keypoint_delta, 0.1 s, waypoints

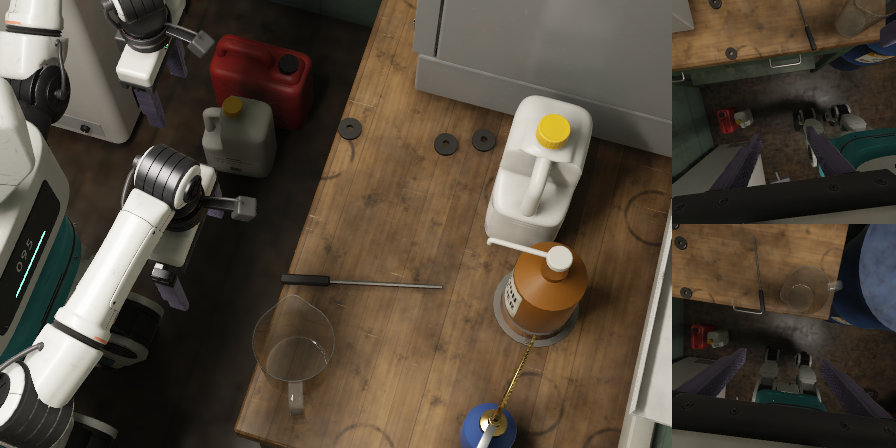R -203 1418 529, 0 100 0, -30 0 -96, 128. L -259 1432 784, 1 100 -1, -29 -1 -96, 76. Camera 1702, -1 93 38, 100 1 0

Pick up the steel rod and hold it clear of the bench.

R500500500 L568548475511500544487499459
